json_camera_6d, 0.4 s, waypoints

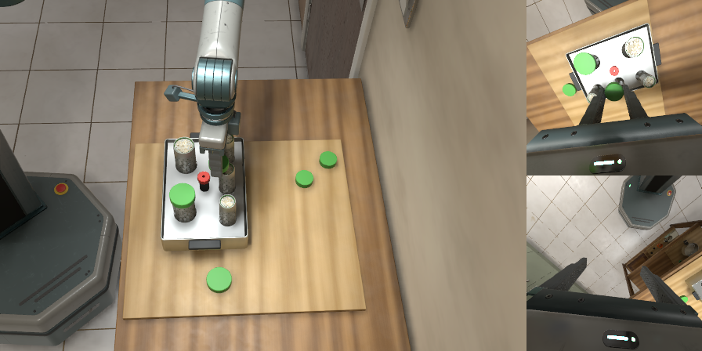R -655 180 956, -4 53 85, 73 -56 39, 128. L -95 -29 1274, -4 54 84, 12 -84 54, 42. Base. Camera 1252, 4 -53 -85
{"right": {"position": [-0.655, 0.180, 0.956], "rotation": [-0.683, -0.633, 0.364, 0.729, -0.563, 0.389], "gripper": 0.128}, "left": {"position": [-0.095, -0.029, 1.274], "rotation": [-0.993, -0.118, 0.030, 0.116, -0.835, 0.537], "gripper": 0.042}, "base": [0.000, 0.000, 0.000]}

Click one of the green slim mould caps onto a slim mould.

{"right": {"position": [-0.655, 0.180, 0.956], "rotation": [-0.683, -0.633, 0.364, 0.729, -0.563, 0.389], "gripper": 0.128}, "left": {"position": [-0.079, -0.031, 1.294], "rotation": [-0.993, -0.115, 0.036, 0.116, -0.838, 0.533], "gripper": 0.032}, "base": [0.000, 0.000, 0.000]}
